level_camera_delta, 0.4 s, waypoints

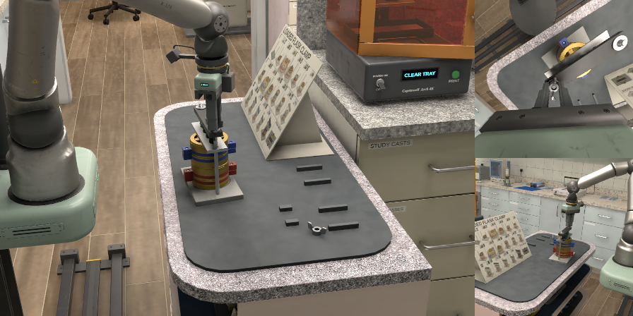R -63 541 1287, 0 100 1, 25 0 97, 18. Base. Camera 741, -1 44 90, 100 3 0

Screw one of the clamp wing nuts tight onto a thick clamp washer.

R500500499499600500492 B500500500
